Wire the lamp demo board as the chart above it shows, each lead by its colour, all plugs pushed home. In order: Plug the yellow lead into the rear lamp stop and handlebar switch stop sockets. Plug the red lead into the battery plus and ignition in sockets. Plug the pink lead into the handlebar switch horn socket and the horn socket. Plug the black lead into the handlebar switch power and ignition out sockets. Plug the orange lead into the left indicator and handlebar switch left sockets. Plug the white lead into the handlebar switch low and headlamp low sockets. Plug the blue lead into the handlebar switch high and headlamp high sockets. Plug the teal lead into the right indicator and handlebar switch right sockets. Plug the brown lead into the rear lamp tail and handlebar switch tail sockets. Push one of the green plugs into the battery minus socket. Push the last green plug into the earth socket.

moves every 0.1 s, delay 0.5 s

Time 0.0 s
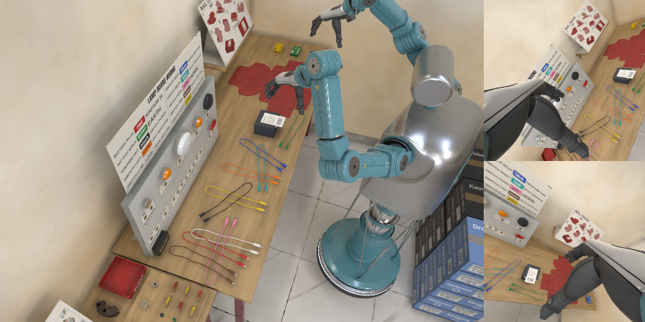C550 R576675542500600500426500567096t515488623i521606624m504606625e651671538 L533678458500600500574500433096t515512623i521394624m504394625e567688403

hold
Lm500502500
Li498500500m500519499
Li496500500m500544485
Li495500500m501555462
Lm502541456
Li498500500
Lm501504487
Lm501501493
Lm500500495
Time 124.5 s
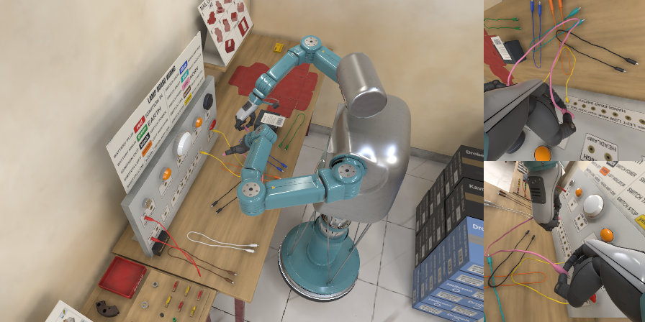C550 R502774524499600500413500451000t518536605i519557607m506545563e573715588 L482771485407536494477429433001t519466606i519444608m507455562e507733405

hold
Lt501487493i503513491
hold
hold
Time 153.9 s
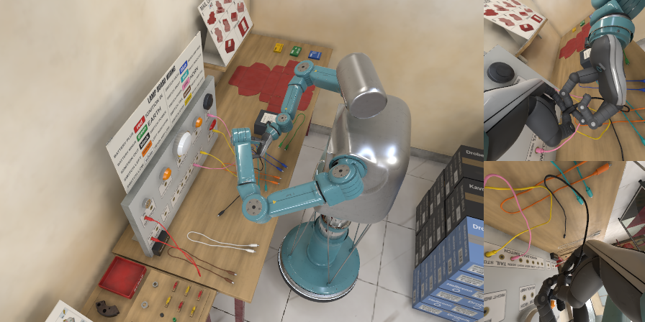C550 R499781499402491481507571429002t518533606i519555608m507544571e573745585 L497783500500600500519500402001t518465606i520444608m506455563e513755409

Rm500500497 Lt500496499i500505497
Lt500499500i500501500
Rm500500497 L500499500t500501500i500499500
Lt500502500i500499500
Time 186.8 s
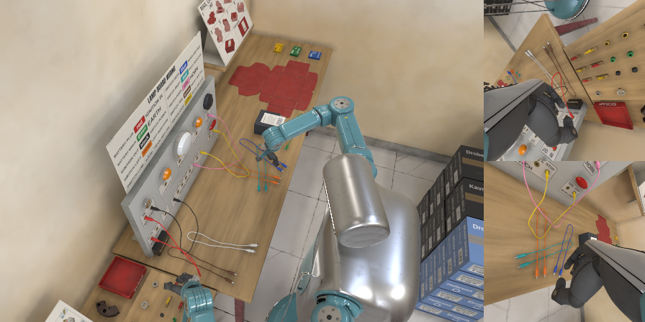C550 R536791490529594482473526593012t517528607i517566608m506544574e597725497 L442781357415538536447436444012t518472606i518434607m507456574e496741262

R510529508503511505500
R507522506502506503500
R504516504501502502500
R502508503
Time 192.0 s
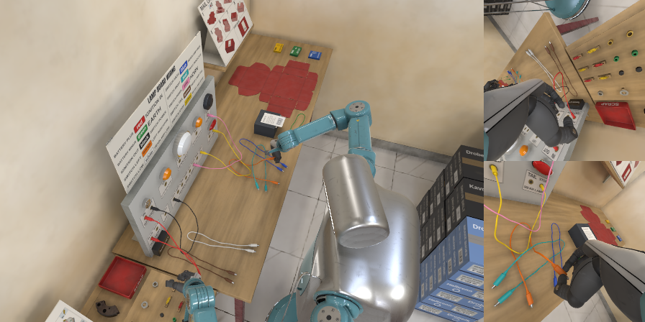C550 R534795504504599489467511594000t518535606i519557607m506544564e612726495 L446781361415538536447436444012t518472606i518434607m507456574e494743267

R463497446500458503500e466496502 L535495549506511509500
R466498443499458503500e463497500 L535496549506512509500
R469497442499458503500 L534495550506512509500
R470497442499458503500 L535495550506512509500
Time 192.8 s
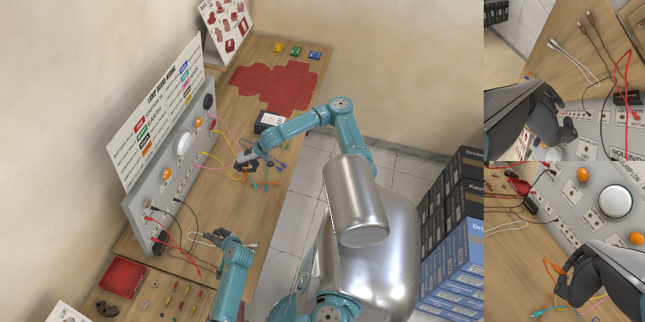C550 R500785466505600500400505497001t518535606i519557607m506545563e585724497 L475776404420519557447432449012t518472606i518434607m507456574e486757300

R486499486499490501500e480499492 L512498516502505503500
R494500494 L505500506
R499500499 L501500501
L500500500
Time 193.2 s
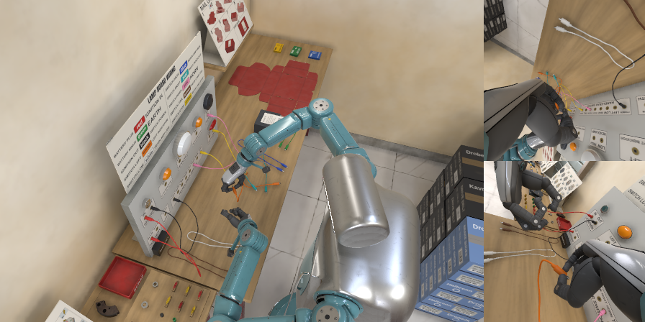C550 R487783445501600501417501445001t518535606i519557607m506545563e567725493 L488773424430505571447429453012t518472606i518434607m507456574e488760315

hold
hold
hold
R500501501
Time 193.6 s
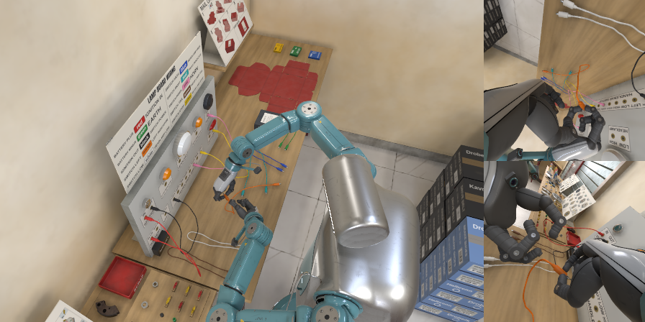C550 R482783440500600499425500434001t518535606i519557607m506545563e562725491 L493772430434500575447429454012t518472606i518434607m507456574e489761318

hold
Rt499506498i501493497
hold
hold
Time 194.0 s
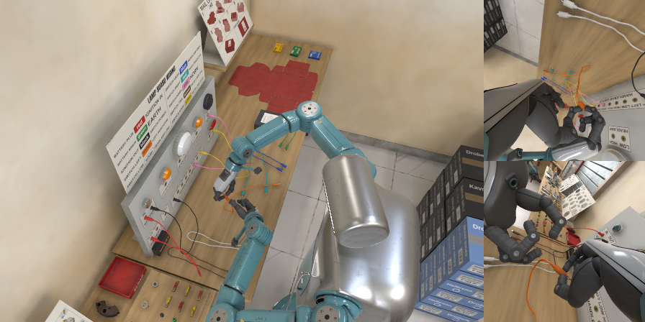C550 R483783440500600499425500434001t518535606i519557607m506545563e562725491 L493772430434500575447429454012t518472606i518434607m507456574e489761318

hold
hold
L494509506502500502500
L489517513505501503500
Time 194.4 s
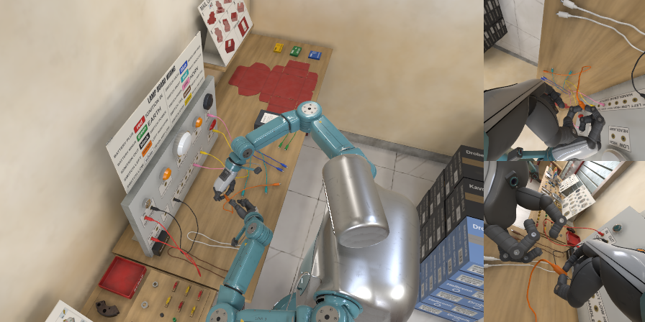C550 R482783440500600499425499434001t517535606i519556608m506545563e562725491 L493772430434500575447429454012t518472606i518434607m507456574e489761318

R500500500 L487520516506501504500
L486518516506500505500
L488512515
L490506512
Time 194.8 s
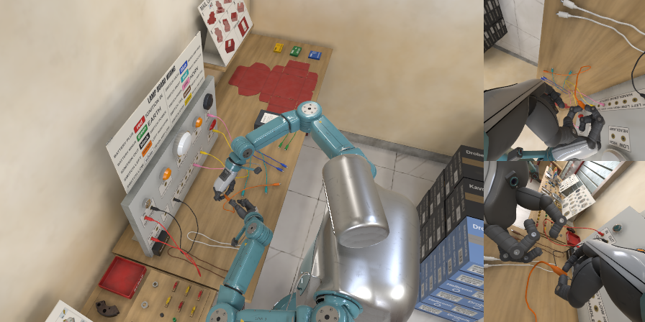C550 R483783440500600499425500434000t516535606i519556608m506545563e562725491 L493773431434499575447429453012t518472606i518434607m507456574e489762319

L495501507
hold
hold
Lt500497500i500502500
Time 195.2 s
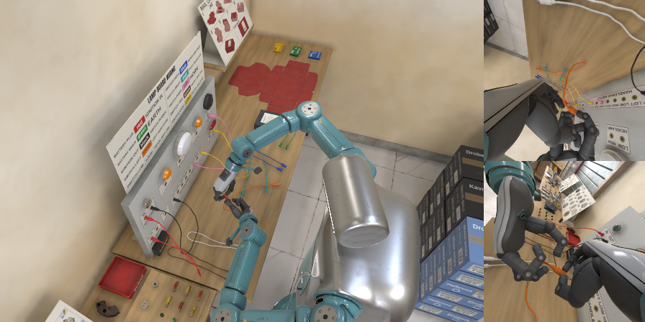C550 R483783440500600499425500434000t516535606i519556608m506545563e562725491 L487780437435490575451430448012t518472606i518434607m507456574e493767321

Lt500495500i500504500
Li500504500
Lt500497500i500505500
Li501505500
Lt500498500i501505500
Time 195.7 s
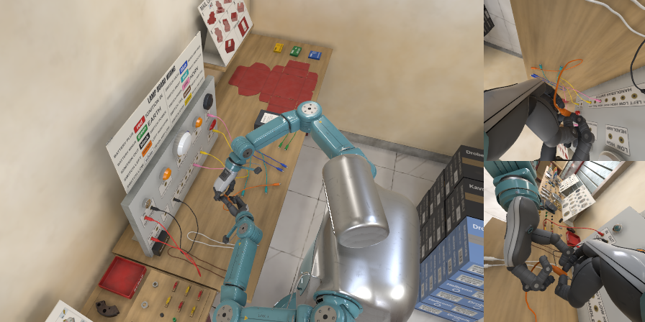C550 R483783440500600499425500434000t516535606i519556608m506545563e562725491 L485781440435489575452430448012t518472606i518434607m507456574e493767322

Lt500498500i501505500
Lt500499500i499500500
Lt501495497i501506497m500500499
Lt501487492i502512492m500500497
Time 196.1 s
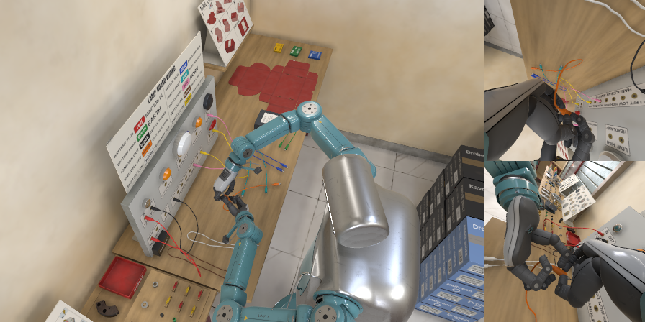C550 R483783440500600499425500434000t516535606i519556608m506545563e562725491 L485781440435489575452430448005t518467606i518439608m507456574e493767322

Lt502483489i504517488
Lm500500497
Rt502505498i502493495 Lt502482489i504518488m500500497
Lm500500497
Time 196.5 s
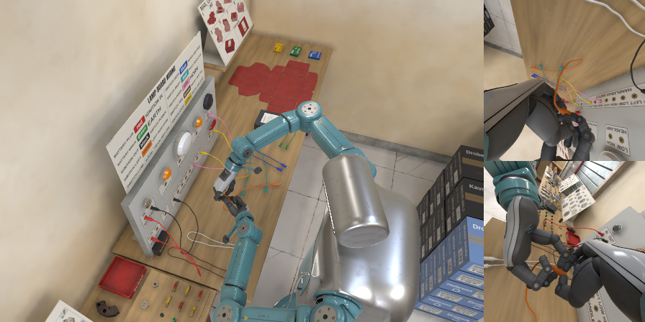C550 R483783440500600499425500434000t516535606i518556608m506545563e562725491 L485781440435489575452430448002t518466607i518442608m507456574e493767322

Lm500500497
Rt501504498i501495496 Lt502484490i504517489m500500497
Rt500501499i500498499 L499500500t502488493i503514492m500500497
Rt499500500i499501500 Lt501492496i502510495m500500497
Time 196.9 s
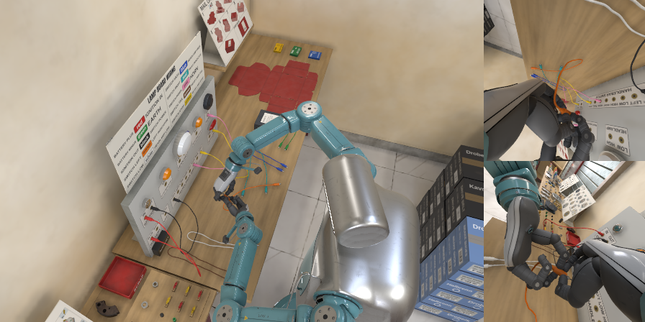C550 R483783440500600499425500434000t516535606i518556608m506545563e562725491 L485781440435489575452430448000t518465606i519443607m507456571e493767322

Rt499498500i499501500 Lt501493496i502509495m500500497
Rt500497501i500502500
Rt500496501i500502500 Lm500499498
Rt500495501i499507500m500500502
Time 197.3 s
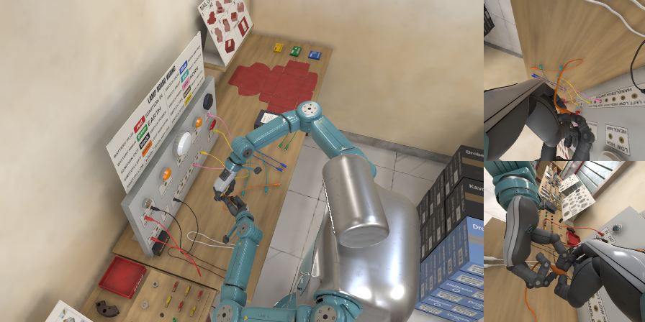C550 R482783440500600499425500434001t517535606i520556607m506545563e562725491 L485781440435489575452430448000t518465606i518443608m507456567e493767322

Rt501495501i499509500m500499506
Rt501497500i499506500
R500499500m500500506
Rm500500506
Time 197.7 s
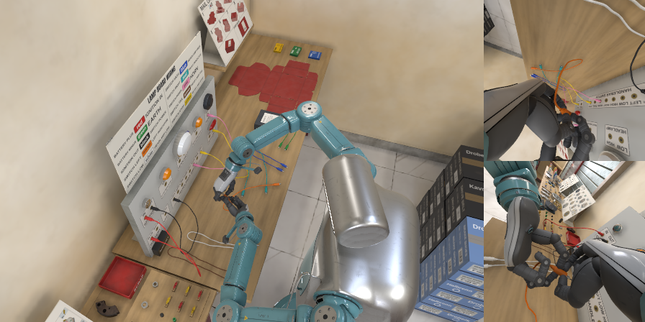C550 R483783440500600499425500434004t516533606i519558608m506545563e562725491 L485781440435489575452430448000t518465606i519443608m507456563e493767322

hold
R500497501m500500503
R500486503
R498474508m500500501 L502501499
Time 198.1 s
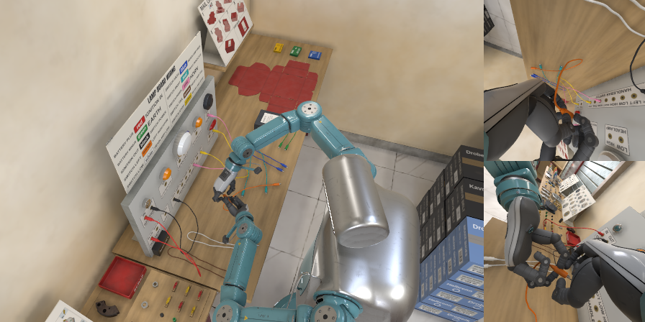C550 R483783440500600499425500434013t517528607i518567608m506544568e562725491 L485781440435489575452430448001t518465606i519443608m507455562e493767322

R491472523501502500500 L509502492
R484477539501506500500 L514504489499500499500
R487489551500514500500 L504504505495500496500
R496501558500522500500e518499507 L492502523492500494500
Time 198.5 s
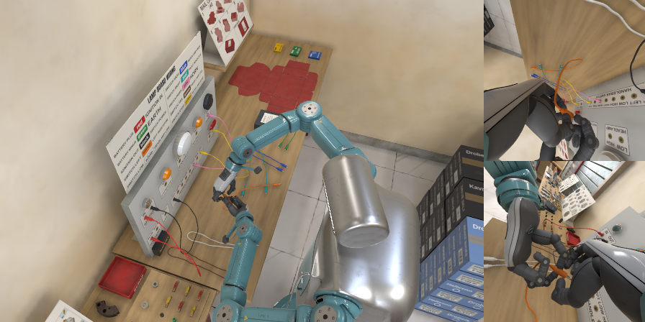C550 R483782440500600499425500434013t517527607i518566608m506544573e562724491 L485781440435489575452430448001t518465606i519443608m507455562e493767322

R509512560500530500500e529499510 L491500521494500496500
R521517556500535500500e538500511 L496500508498500498500
R534519546501537500500
R544519538501538500500
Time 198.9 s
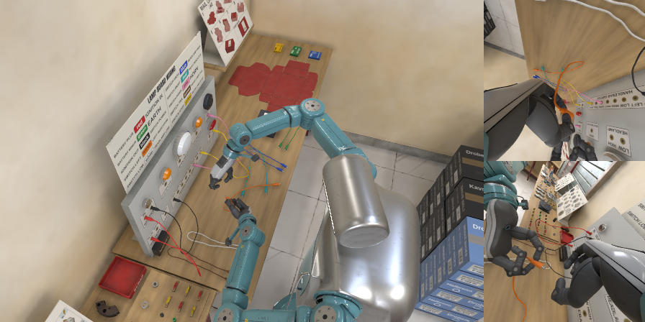C550 R478771452500600500420500440013t517527607i518566608m506544574e565722492 L488782437435491575450430449001t518465606i519443608m507455562e493767322

R552518530500538500500
R557517522500538500500
R559519514501538500500
R557522509501538500500
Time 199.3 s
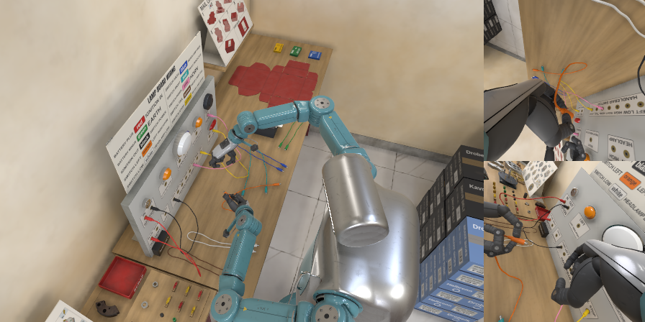C550 R484777477500600500402500481013t517527607i518566608m506544574e580722496 L485783444434500575447429453001t518465606i519443608m507455562e492762328

R554530504500538500500
R551537500500538499500
R548542497500538499500
R544544497500537499500
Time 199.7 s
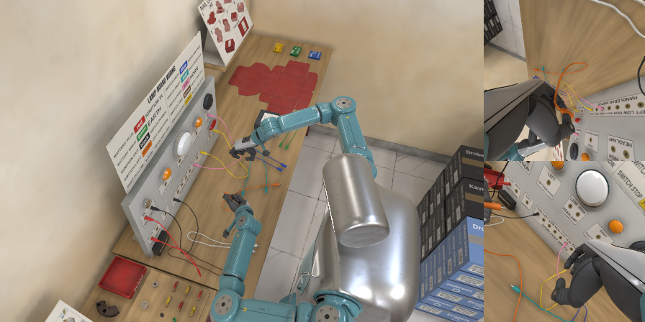C550 R507784489500600500407500537013t517527607i518566608m506544574e602725497 L485783444434500576447429454001t518465606i519443608m507455562e492762328

R536544500500533499500
R527542504500526499500
R518535506500517499500
R510525506500509500500
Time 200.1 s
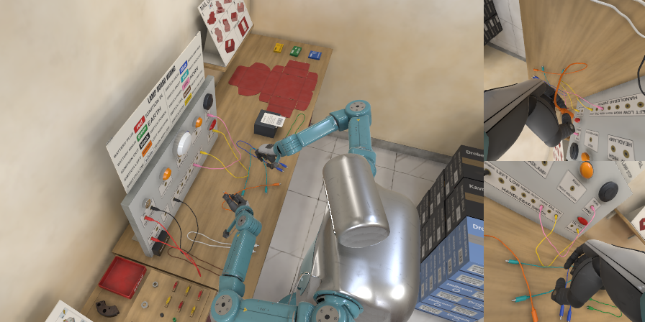C550 R530798490499600500441499581013t517527607i518566608m506544574e610728496 L485783444434500576447429453001t518465606i519443608m507455562e492762328

R505513503
Re496498501
R500500500
Lt501492497i501509494
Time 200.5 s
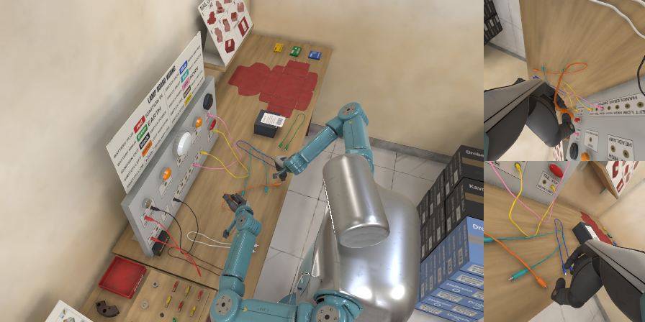C550 R544816491500600500482500598013t517527607i518566608m506544574e604732496 L485783444434500575447429453001t518465606i519443608m507455562e492762328

hold
R500502500
R496510499
R492519497
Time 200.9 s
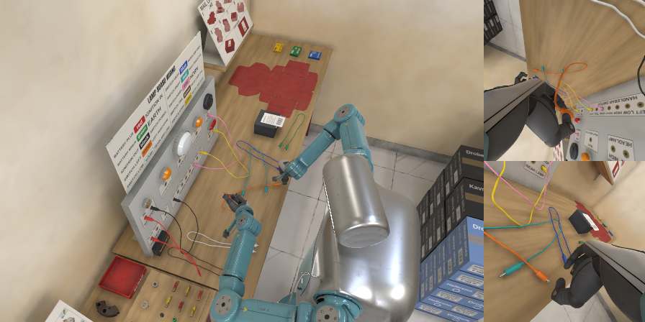C550 R546821492500600500486499599013t517527607i518566608m506544574e602732497 L485783444434500575447429453001t518465606i519443608m507455562e492762328

R492525497500499500500
R494526498500498500500
R497521499
R499515499
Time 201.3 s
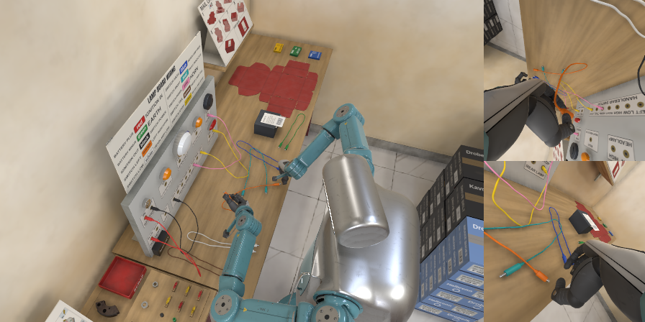C550 R546822492500600500486500599013t517527607i518566608m506544574e600733497 L485783444434500575447429453001t518465606i519444607m507455562e492762328

R500508500
hold
R501503500499500499500
Ri499500501
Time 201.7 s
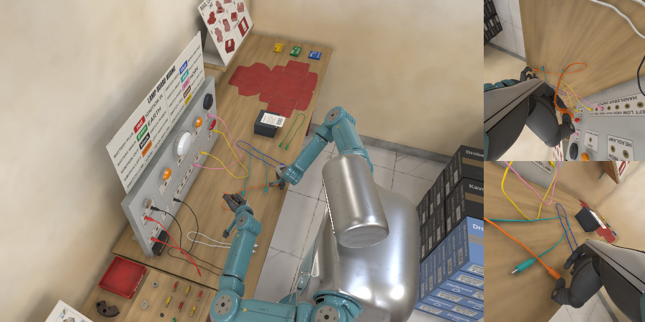C550 R543832491500600500485500599013t517527607i518566608m506544574e592737497 L485783444434500575447429453001t518465606i519444607m507455562e492762328

hold
Rt501503500i500498501
Rt501505500i501496501
hold
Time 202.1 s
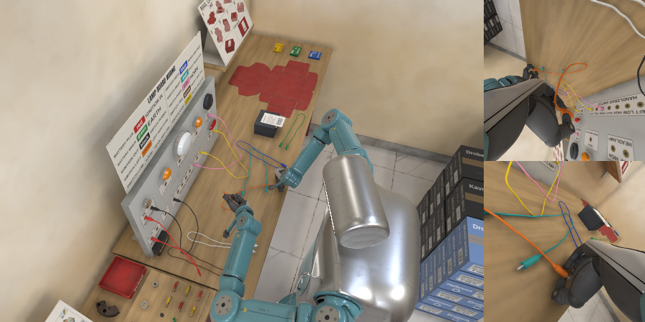C550 R542834491500600501485499599013t517528606i518566607m506544574e591738496 L485783443434500575447429453001t518465606i519444607m507455562e492762328

Ri500496501
Ri500496500
Rt500502500i500496500
Rt500502500i500496501
Rt500503500i500496501
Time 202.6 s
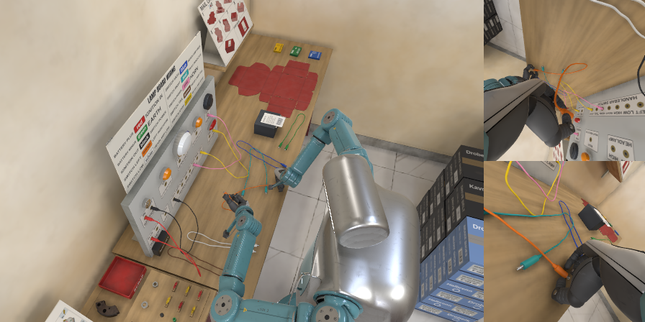C550 R542834491500600500485500599009t518530606i518564607m506544574e591738496 L485783444434500575447429453001t518465606i519444607m507455562e492762328

Ri500496501
Rt500499500i500500501
Rt501504498i501496498m500500499
Rt501510494i502490494m500500497
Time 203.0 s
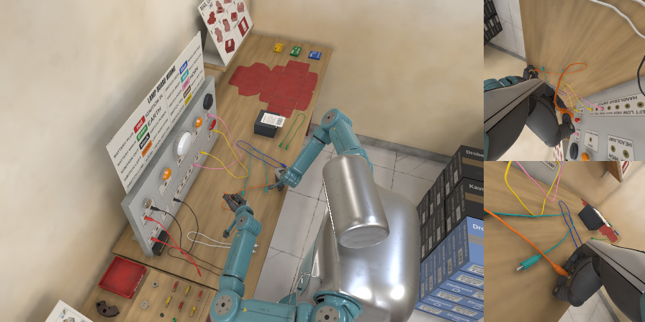C550 R542834491500600500485500599004t518533606i518560607m506544574e591738496 L485783444434500575447429453001t518465606i519444607m507455562e492762328

R500502498t502514492i503487492
R500493499i502488494m500500497
R499483500t501513494i502487494m500500497
R495471503500498500500m500500497
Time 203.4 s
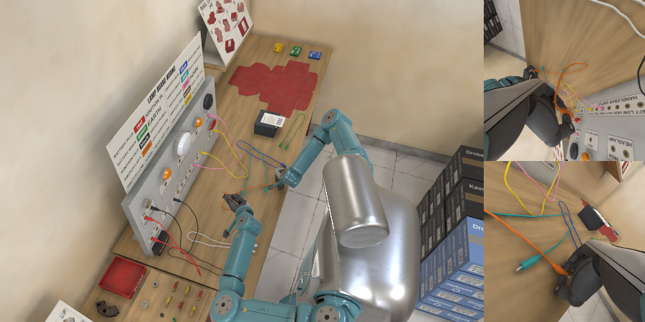C550 R542834491500600501485499599002t518534606i518559607m506544574e591738496 L485783444434500575447429453001t518465606i519444607m507455562e492762328

R489462505500495500500i500487493m500500497 L499499498
R481455509500490500500t503513493m500500497 L494497487500498500500
R474451513500484500500 L488493475500497500500
R471449514500478500500i501487491m500500497 L482490462500496500500
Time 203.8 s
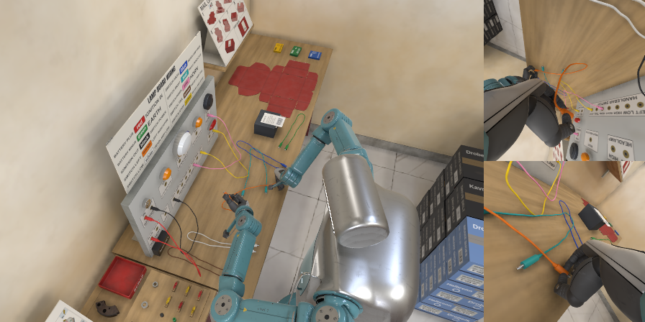C550 R542832491501600500485500599000t518537604i520557606m506544571e593737497 L485783444434500575447429453001t518465606i519444607m507455562e492762328

R470448513500474500500 L478487453500495500500i502510494
R467450507500471500500 L475486448500494500500
R463454499500470500500m500501498 L474485446500494500500t502489495i503512492
R457465487500470500500 L474486447500493500500t502487494i503513491
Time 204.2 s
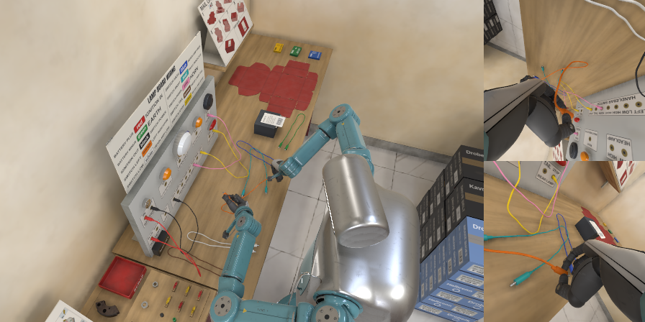C550 R536815494500600500474500596000t517537605i520557607m506544567e602731497 L484782440433500574448429453001t518465606i519444607m507455562e490762323

R453476474500470500500e471491505 L475487450500494500500t502485493i503515490
R455485463500470500500 L478489457500495500500t502483491i504516488
R459488456500470501500 L484491467500496500500t502482490i504518487
R467491450500470501500 L492495482t502483491i503517488
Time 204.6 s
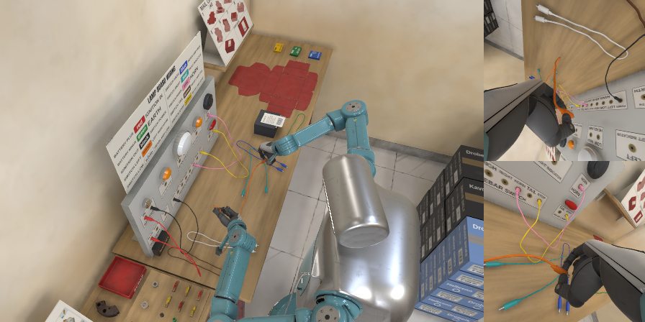C550 R522793498501600500439500579000t517537605i521557607m506544564e606727496 L474776419428500569451429449001t518466606i519444607m507455562e486757302

R475491446500471501500 L497498495t502488494i503513491
R482491443499471500500e472493497 Lt502492497i502510494m500499499
R487490440499470500500e473491496 Lt501493497i501509494
R489490440500470500500e470492494 Li502509494
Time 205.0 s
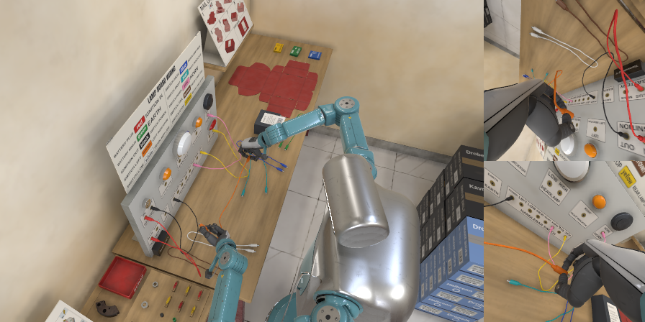C550 R503783485501600500410501544000t517537605i521557607m506545563e592723498 L464771399422500563455429445001t518465606i519444607m507455562e488751285

R487491443500471500500t504513493e467493492 Lm500500501
R482492453499475500500e465493489
R478493463499479500500
R480494474499485500500
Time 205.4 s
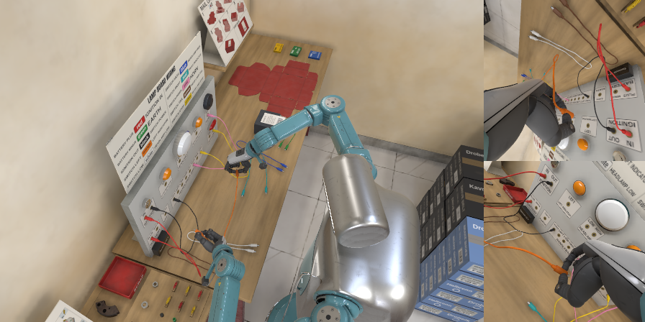C550 R493779462500600500400500501000t517537605i521557607m506545563e579721496 L463770396422500562456429445001t518465606i519444608m507455562e488751283

R484496483499491500500
R491498492
R497500498500499501500
hold
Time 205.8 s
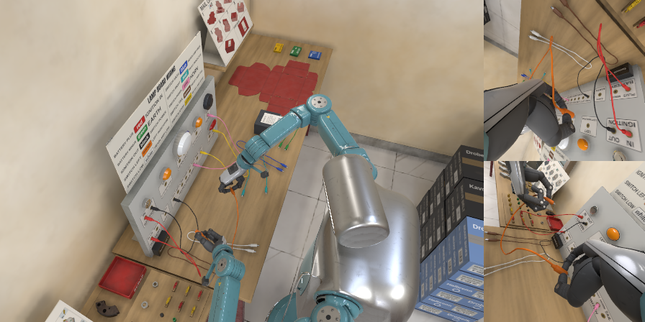C550 R486776439500600501408501462000t518537605i521557607m506545563e564718491 L463770396422500562456429445002t518466606i520444607m507454562e488751283

hold
hold
hold
B500498500
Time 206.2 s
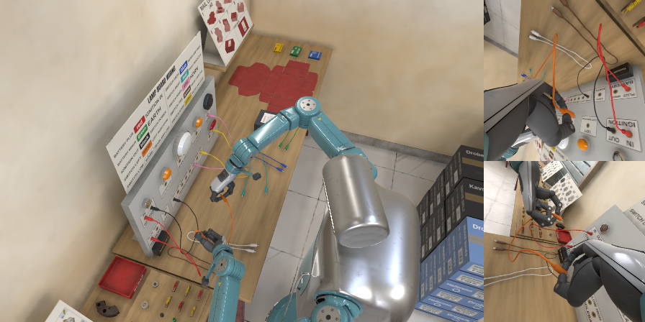C550 R481774433501600500413500451000t519537605i521557607m506545563e558718489 L463770396422500562456429445001t518465606i520444607m507454563e488751283

B502490500
B506477500
B510463500
B512453500
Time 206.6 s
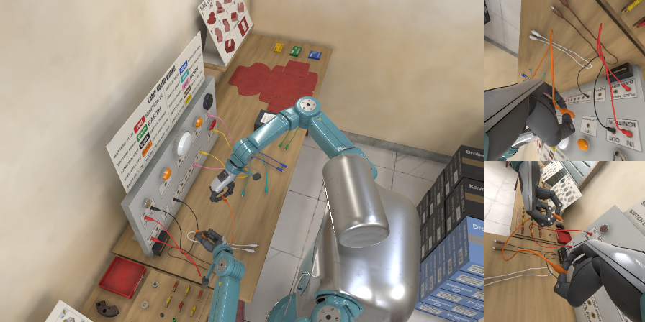C550 R481774433500600500413500451000t519537605i521557607m506545563e558718489 L463770396422500562456429445001t518465606i520444607m507454563e488751283

B513448500
B513449501
B512455501
Rt503513494i501486491 Lt502492497 B509466500
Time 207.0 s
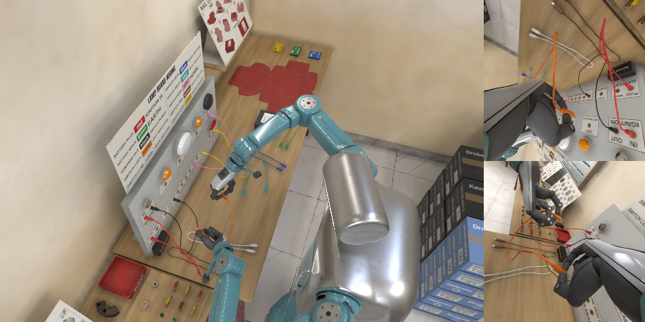C550 R481774439500600500413500451000t519537605i521557607m506545563e559718499 L463770402422500562456429444001t518465606i520444607m507454563e489751293

B505481500
hold
hold
hold
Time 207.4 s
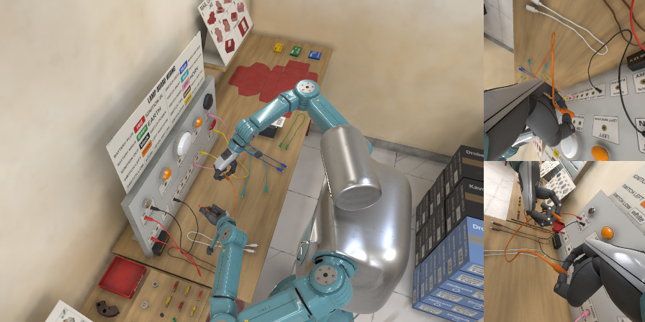C550 R483774463500600500413500451000t519537605i521557607m506545563e561718522 L465770427422500562456429445002t518466606i520444607m507454563e490751316

hold
hold
hold
hold
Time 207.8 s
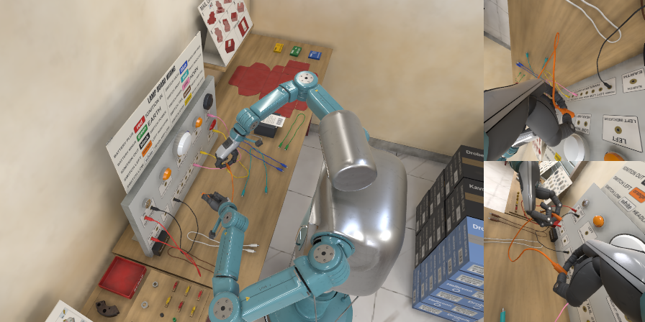C550 R483774471500600500413500451000t520536606i519556607m506545563e561718527 L465770434421500562456429445002t518466606i520444607m507454563e491751321

hold
hold
R495493506 L489501506500496499500
R490487512500501500500 L476503512499491499500
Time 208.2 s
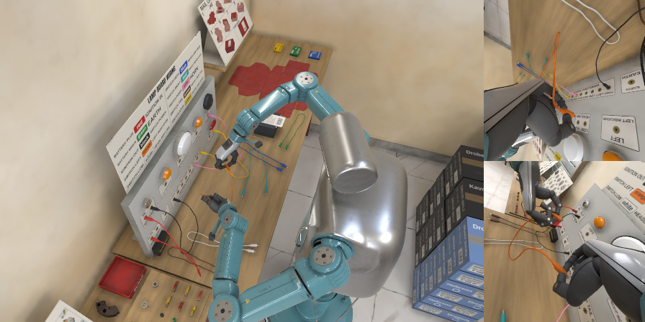C550 R483774470500600500413500451000t520536606i519556607m506545563e561718526 L465770434422500562456429445002t518466606i520444607m507454563e491751321

R492491510 L463504517499487499500
L457504520499485498500t502491496i500510494
L456504520499484498500t502490495
L458502517499485498500t502488494i502512493
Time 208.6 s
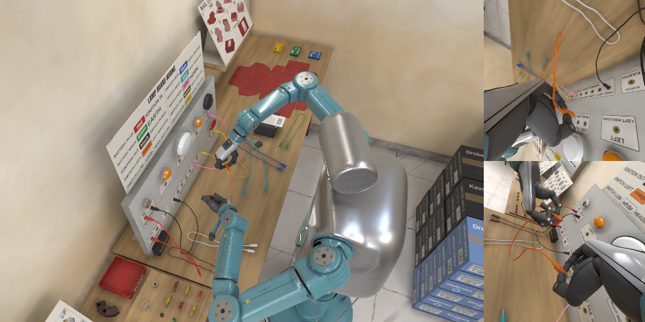C550 R483774471500600500413500451000t521536606i519556607m506545563e561717527 L465770434421500561456429444002t518466606i520444607m507454563e490751322

L466501513499490499500t502486493i503513492
Rt500513494i503487491 L476500509t502484491i503515490
L487500504500499500500t502482490i504516489
Lt502481489i504517488
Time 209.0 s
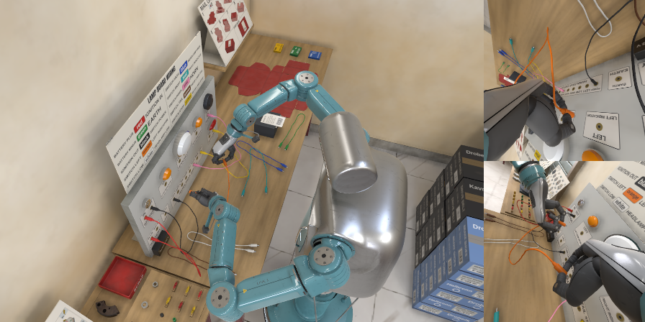C550 R481771474500600500412500452000t521536606i519556607m506545563e561717526 L448772441411503545466429438002t519466606i519444607m507454563e488753337

hold
L500500500
hold
hold
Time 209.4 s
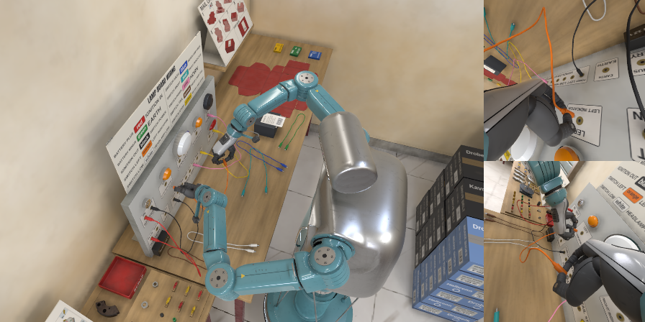C550 R481771474500600500412500452000t520536606i519556607m506545563e561717526 L435773445406505534473429435002t519466606i519444607m507454563e487751346

R500499499
hold
hold
hold
L497500502501502501500
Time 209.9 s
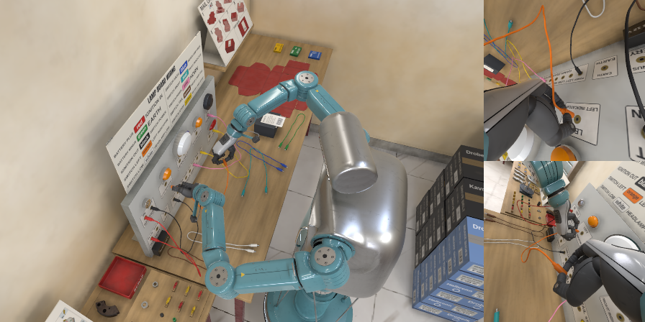C550 R481771474500600500412500452000t520536606i519556607m506545563e561717526 L435773445406505534473429435001t519465606i519444607m507454563e487751346

L494500503501504503500
L493501502501504503500
L494500502501503502500
L495500502
L495500502500501500500
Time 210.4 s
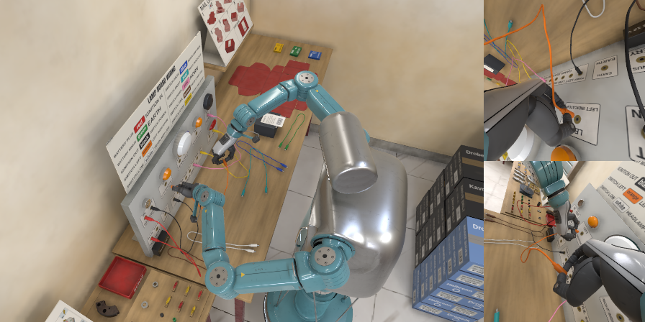C550 R481771473500600500412500452000t520536606i519556607m506545563e561717526 L435773446406504534473429435001t519465606i519444607m507454563e487751346

L495500502
L495500501
L495500501
L494500501
